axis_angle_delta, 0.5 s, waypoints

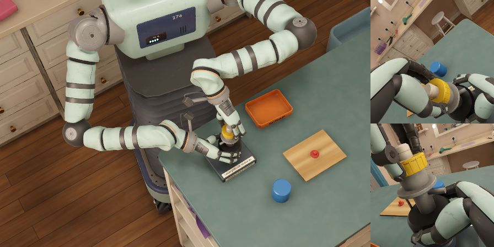R 471 64 96, -15 89 -42, 99 17 0, 63, tips 12 3 104, 17 77 105, 3 79 105. L 473 57 186, -1 0 -100, -91 -42 1, 39, tips 11 -14 104, 18 -65 105, 3 -66 105. Camera 1239 -251 1565, -52 12 -85, 34 94 -7

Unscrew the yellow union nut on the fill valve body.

right position: 0.1 -0.2 0.0; rotation: -0.20 0.08 0.98 0.3; gripper: 4.8; thumb: 0.3 5.2 -1.6; index: 0.0 -3.6 -0.6; middle: 0.1 -1.9 -0.2
left position: 0.0 0.0 0.0; rotation: 0.00 -0.01 1.00 41.6; gripper: 2.6; thumb: 0.1 -0.1 0.0; index: 0.0 0.0 0.0; middle: 0.0 0.0 0.1
